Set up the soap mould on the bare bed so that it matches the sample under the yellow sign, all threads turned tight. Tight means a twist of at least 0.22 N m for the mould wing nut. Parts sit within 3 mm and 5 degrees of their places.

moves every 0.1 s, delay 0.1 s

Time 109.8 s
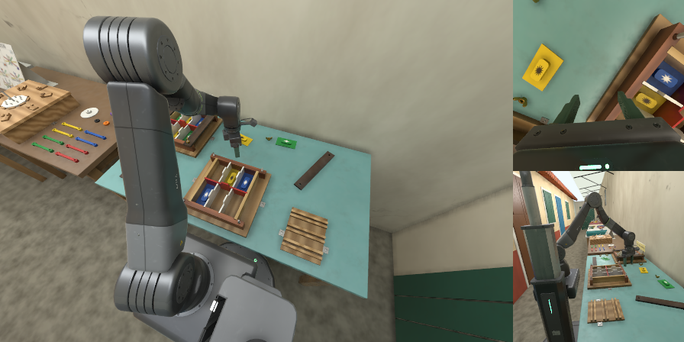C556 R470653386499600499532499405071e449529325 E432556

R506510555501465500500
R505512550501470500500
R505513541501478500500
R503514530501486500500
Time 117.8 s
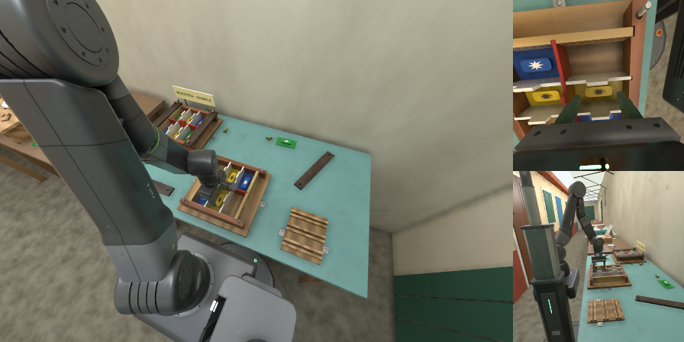C556 R456655324500600500464500407068e441511300 E432556

R469473519500485500500
R456485528500478500500
R449498532500473500500
R447506533500469500500
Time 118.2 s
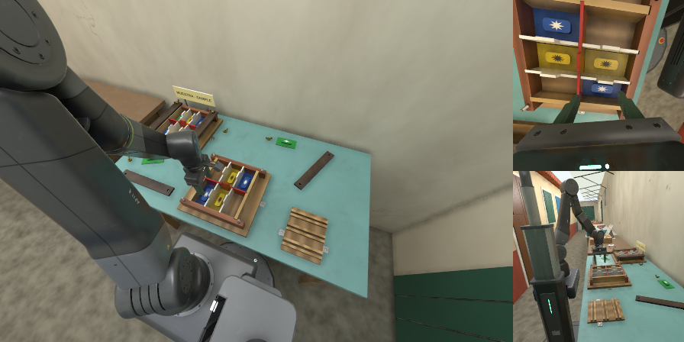C556 R441646334500600500490500401071e435506289 E432556

R447508533500466501500
R446509533500463501500
R446509533500461501500
R447509533500461501500
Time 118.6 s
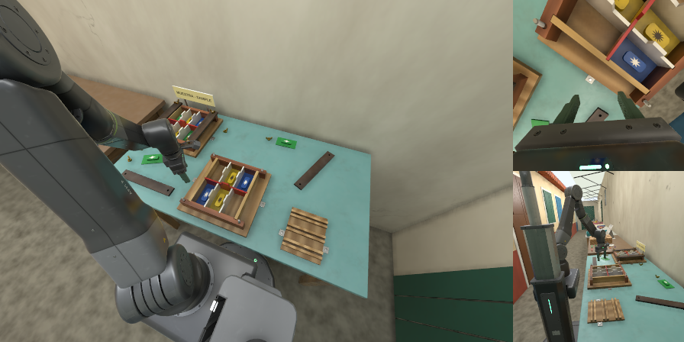C556 R418649349500600500542500409071e423512298 E432556

R448509533500461501500
R447509534500461500500
R447509533500462500500
R448509533500464501500
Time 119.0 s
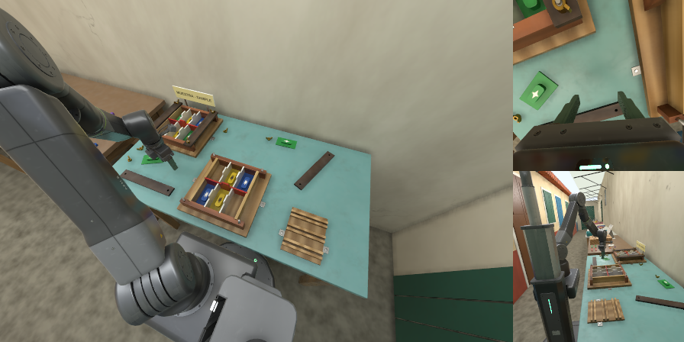C556 R394653364501600499586499449071e410521307 E432556

R449509533501467501500
R451510531501471501500
R455511528500476501500
R464512522500482501500
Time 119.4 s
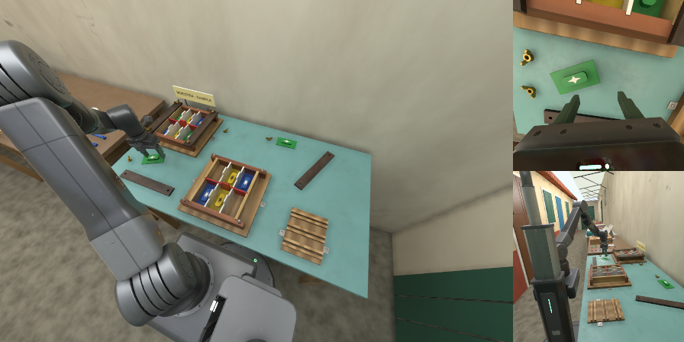C556 R372658378501600499600499495071e397533315 E432556

R473513516501488501500
R485512509501493500500
R495511503500497500500
R499507500
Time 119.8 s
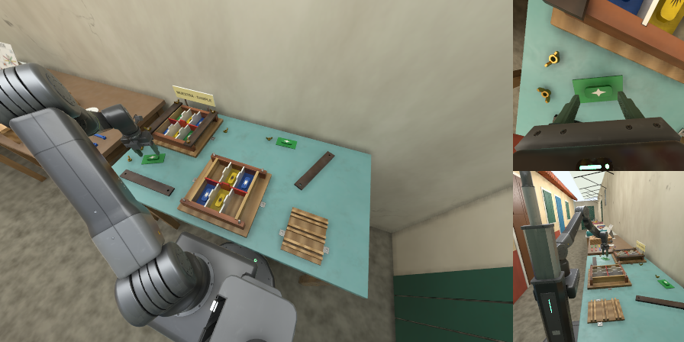C556 R362664384501600499599499511071e390543320 E432556

R500503500
hold
R501500499
hold
hold
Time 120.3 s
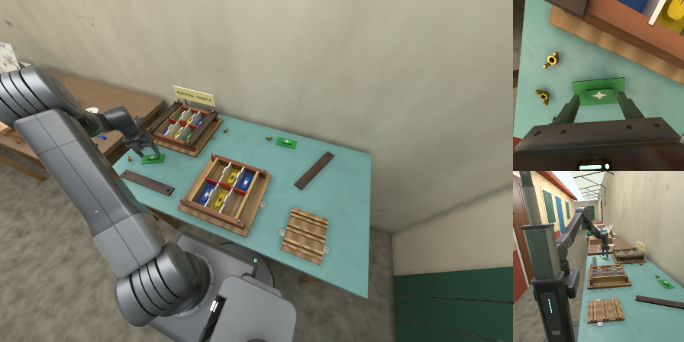C556 R361665384500600499599500511071e389545321 E432556

hold
hold
R501499498
hold
hold
R501498499
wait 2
R501503499
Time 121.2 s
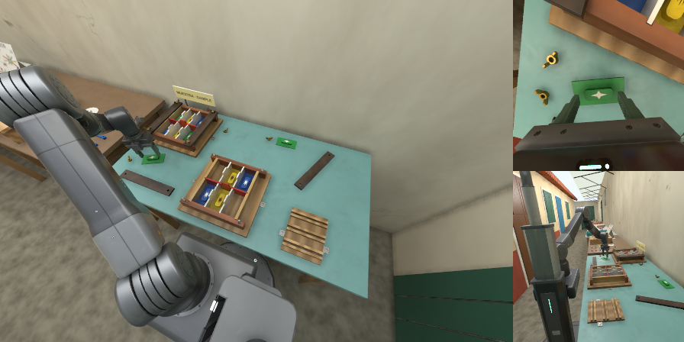C556 R362665384500600499599500511071e389545321 E432556

R501507499
R501509499
R501508499
R500506499
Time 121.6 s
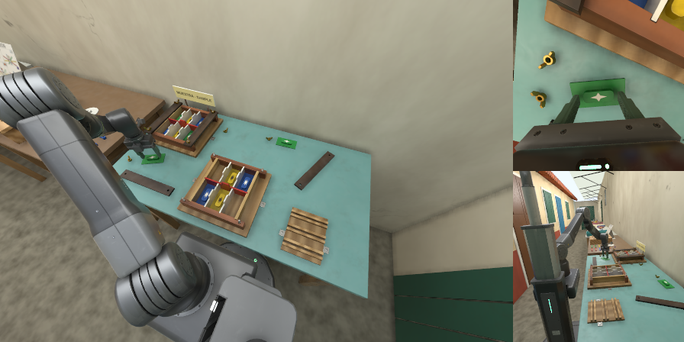C556 R362668384500600499599500511071e389546322 E432556

R500503499501500500460
R500501499501500500460
R501500498500500500460
R501499498500500500460
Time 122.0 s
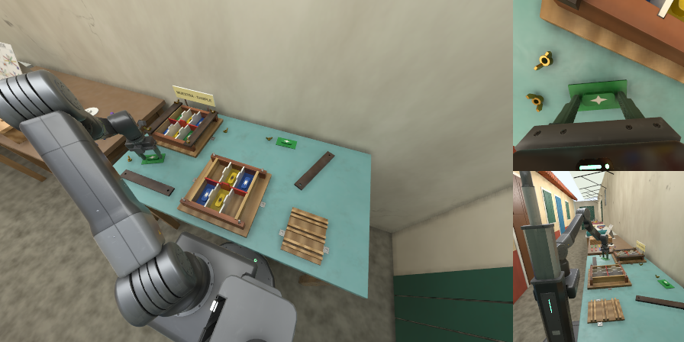C556 R362670384500600500599500511067e388548322 E432556

R501499499500500500490
R500499499500500501490
R501498499500500501490
R503492498500499500500
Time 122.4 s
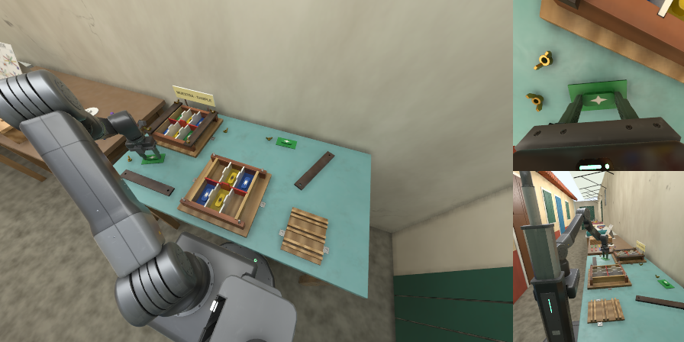C556 R362670384500600500599500511059e388547322 E432556

R507484497500498500500
R521479493500495500500
R536479488500490500500
R548479484500486500500
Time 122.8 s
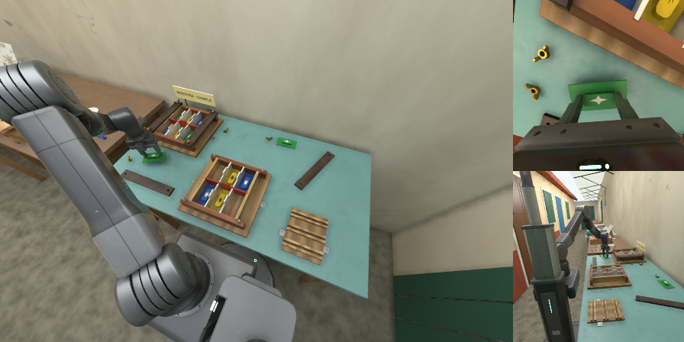C556 R369664382500600500598500518059e392542320 E432556

R554481483500483499500
R557483482500480499500
R557484481500478500500
R557484481500477500500
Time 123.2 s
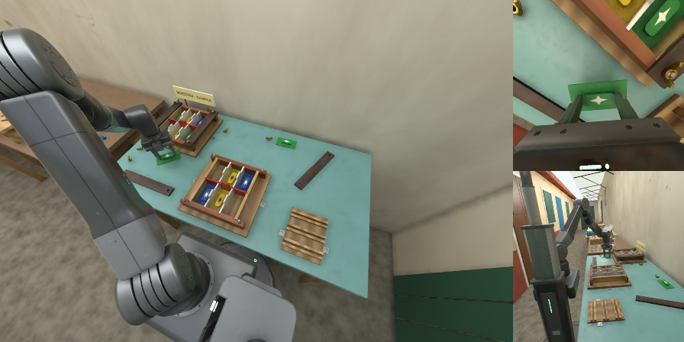C556 R392656375500600500590500544059e405529316 E432556

R558484481500476499500
R558485482500476499500
R557485482500477499500
R557485482500478499500
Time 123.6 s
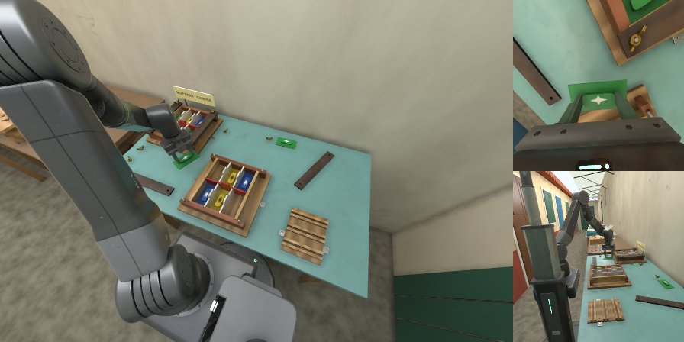C556 R418649368500600500568500573059e419520310 E432556

R557485482500480499500
R554488482499483499500
R549492484499486499500
R538501488500490500500
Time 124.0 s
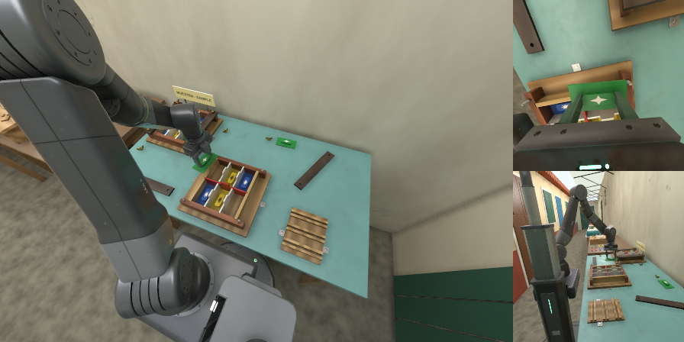C556 R442644360500600500544500590059e433513303 E432556

R526508492500494500500
R513512496500497499500
R504511499
R500507499
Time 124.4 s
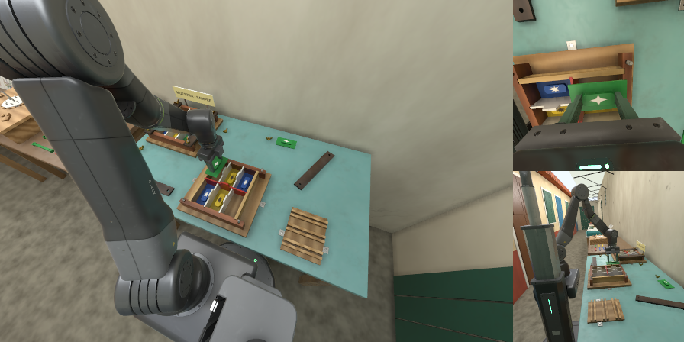C556 R451648357500600500537500593059e438513304 E432556

R499503499
R499501499
hold
hold
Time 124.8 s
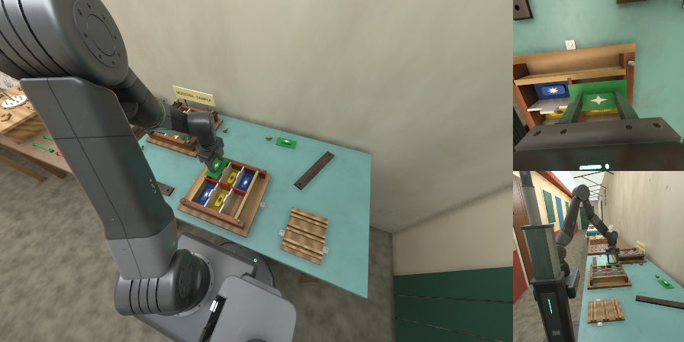C556 R451649357500600500537500593059e438514306 E432556

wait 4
R499500500
hold
hold
R500499499
hold
R500500499500499500500
R499501499
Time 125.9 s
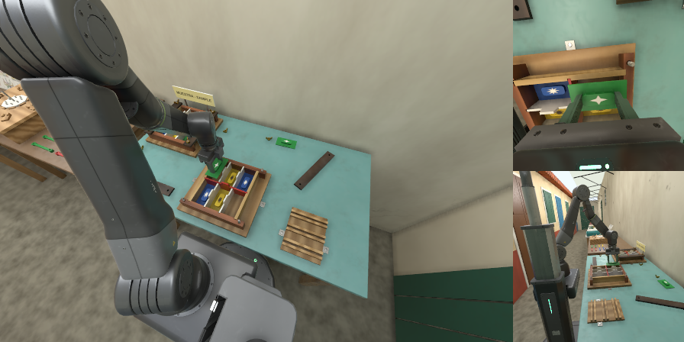C556 R451649358500600500537500593059e438515306 E432556

R499505499
R499510499
R500512499
R500511499
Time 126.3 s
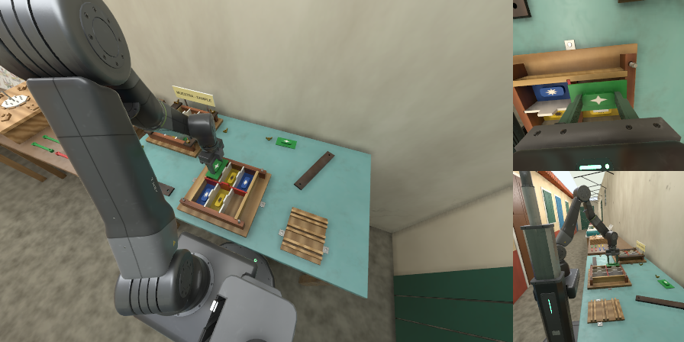C556 R451652358500600500536500593059e438516309 E432556

R500508499
R500504500
R500501499
hold
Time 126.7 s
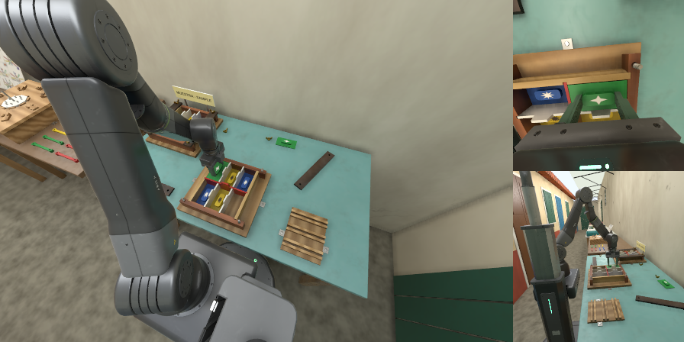C556 R451656358500600500536500593059e438518312 E432556

hold
R499499500
hold
hold
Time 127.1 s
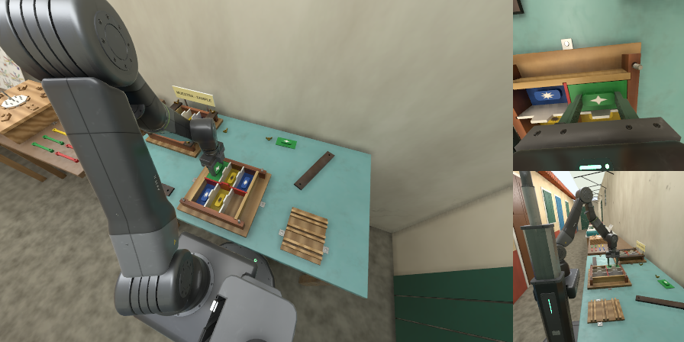C556 R451656358500600500536500593059e438518312 E432556

R500508499
R500516499
R500520499
R500518498
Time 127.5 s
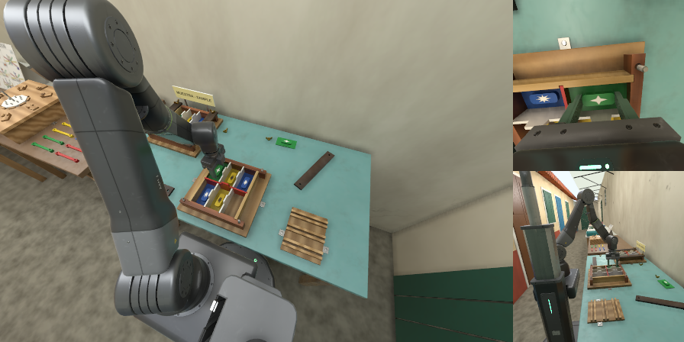C556 R451661358500600500536500593059e438520315 E432556

R500512498
R500506499501499500510
R500502499500499500509
R500500500500500500500
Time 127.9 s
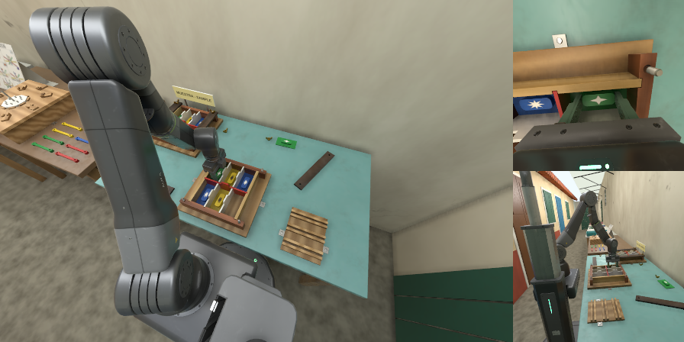C556 R451666357500600500535500594059e437524319 E432556

hold
hold
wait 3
R499491499
R499481499
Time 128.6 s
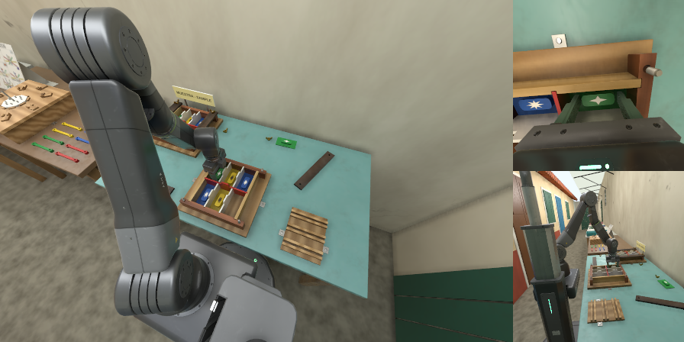C556 R451666358500600500535500594068e437524319 E432556

R500473498
R502469500500501500503
R513471508500505500500
R526477517500509500500
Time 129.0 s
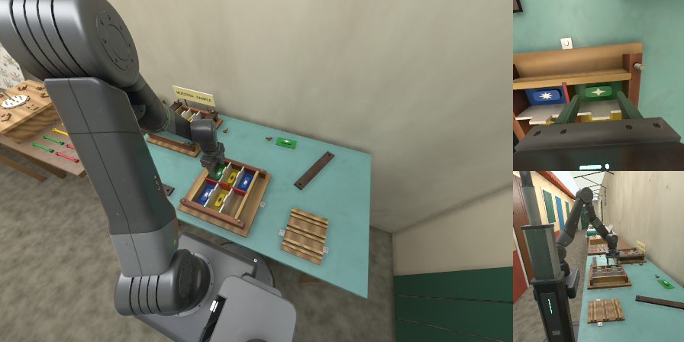C556 R451655358500600500536500593068e438517311 E432556

R539487525500515500500
R546496529500520500500
R549502531500523500500
R549504531500526500500
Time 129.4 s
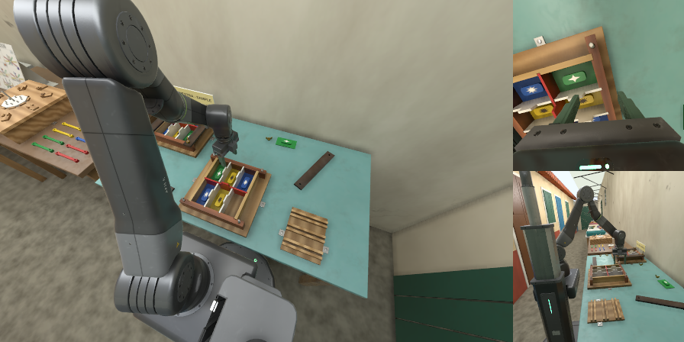C556 R467649368500600500555500583071e447519313 E432556

R549504531500528499500
R549504531500529499500
R549505531500529499500
R549505531501530500500
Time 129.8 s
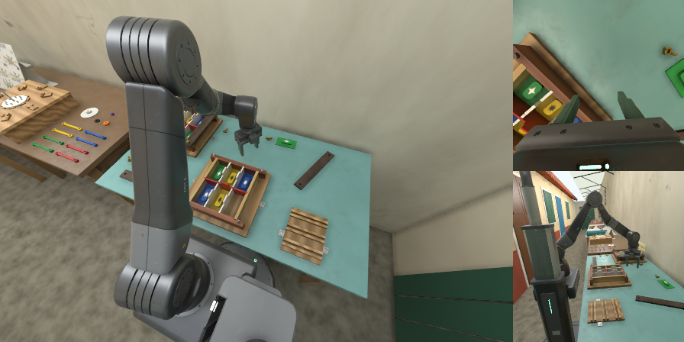C556 R489651382500600499585501553071e458528322 E432556

R548504531501530500500
R548504531500528499500
R548506532500526499500
R548507531501525499500
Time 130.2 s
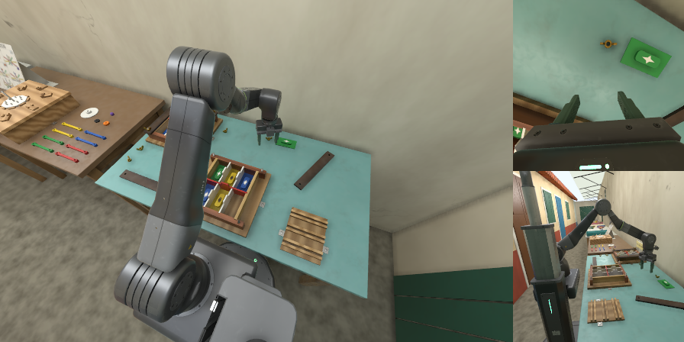C556 R511653397500600499599500511071e470542332 E432556

R544509528501521499500
R537512524501517500500
R528516518501512500500
R518517512500508499500
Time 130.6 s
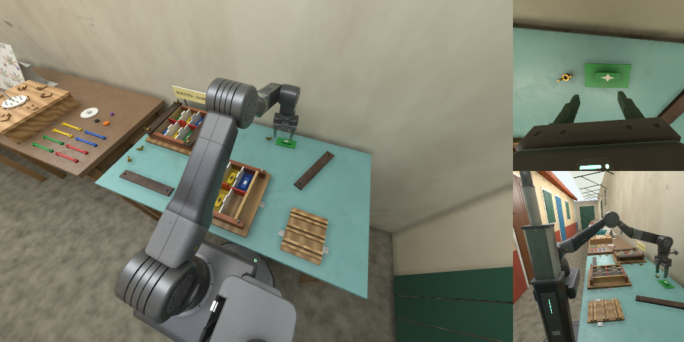C556 R530657409499600499597500478071e481561340 E432556

R508514505500504499500
R502510501501502500500
R499506500
R499503500
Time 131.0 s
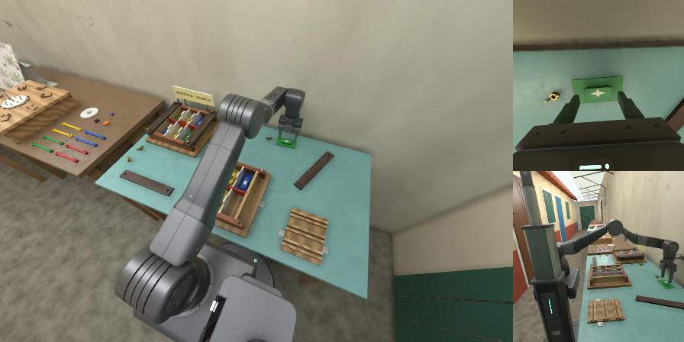C556 R535664413500600500595500470071e485571342 E432556

hold
hold
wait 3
R498499500
R497499500
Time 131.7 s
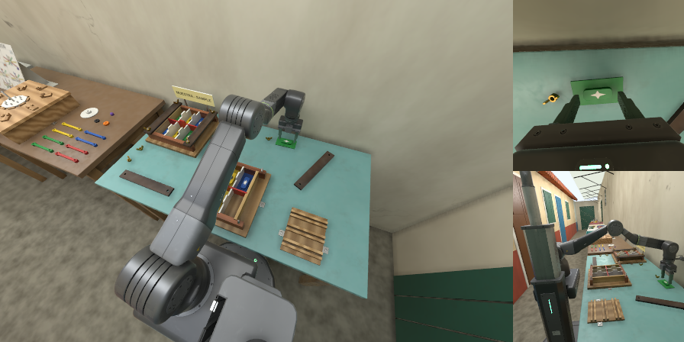C556 R535665413500600500595500470071e485572343 E432556

hold
R499499499
hold
R499500499
R499503499
R498507499
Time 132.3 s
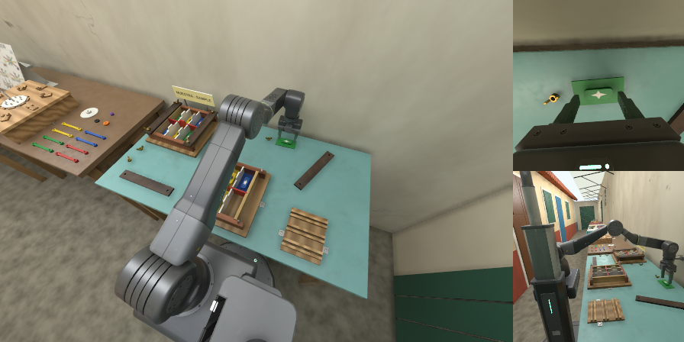C556 R535665413500600500595500470071e485572343 E432556

R498509499
R499509499
R499506499
R499504499500500500460
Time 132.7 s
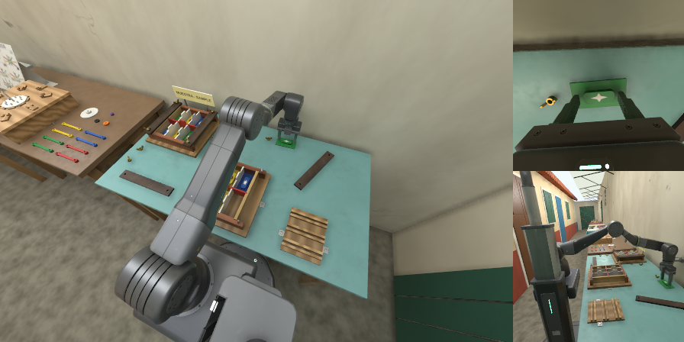C556 R535669413500600500595500470071e485574343 E432556

R499501500500500499460
R499500500500500499460
hold
hold
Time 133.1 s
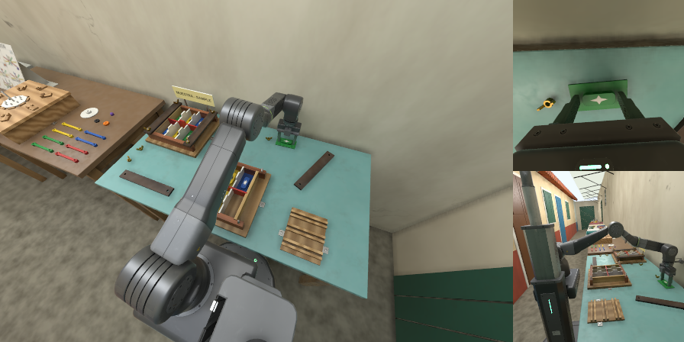C556 R535670413500600500595500470071e485575344 E432556

hold
hold
hold
R499499499500500500460
R499499499500500500490
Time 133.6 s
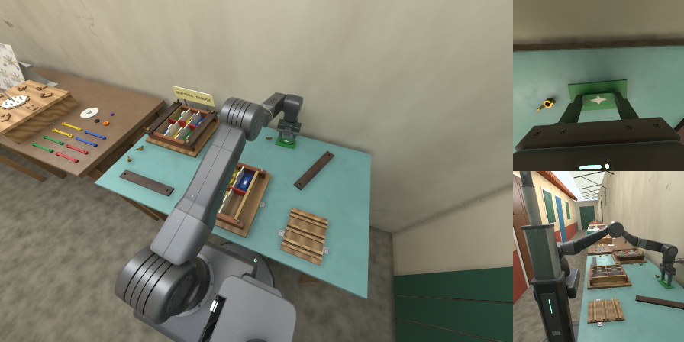C556 R535670413500600500595500470059e485575344 E432556

R499497499500500500490
R499490499500499500490
R498481498500497500500
R495468493500494500500
R490460485500490500500
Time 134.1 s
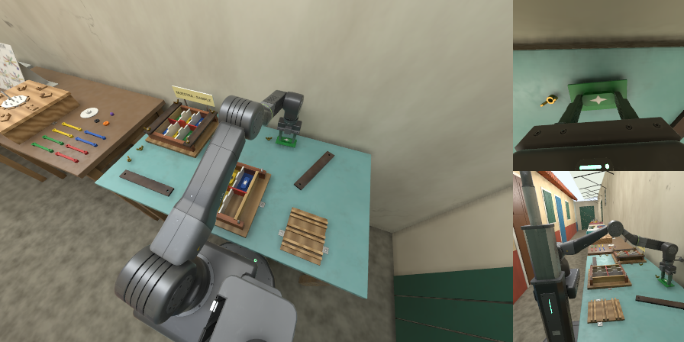C556 R535666413500600500596500472059e484572343 E432556

R481459473500486500500
R473465462500483500500
R468475454499480500500
R466486450499478500500
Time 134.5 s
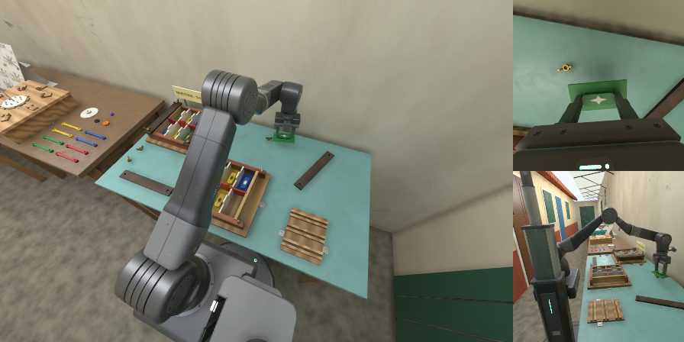C556 R527650402500600501600500492059e479549333 E432556

R465492449499476500500
R464494448499475500500
R464495448499475501500
R464495448500474501500
